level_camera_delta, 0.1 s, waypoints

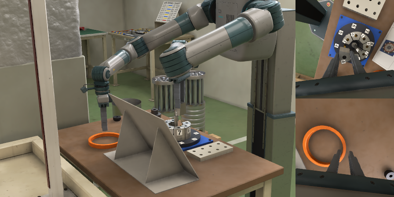R -226 678 1879, 1 100 0, -18 0 98, 28. L 130 565 1845, 0 100 0, -48 0 -87, 37. Base. Camera 725, -1 28 96, 100 3 0

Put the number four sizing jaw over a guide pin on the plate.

R500500499500500500500 L505525494499510500490 B500500500
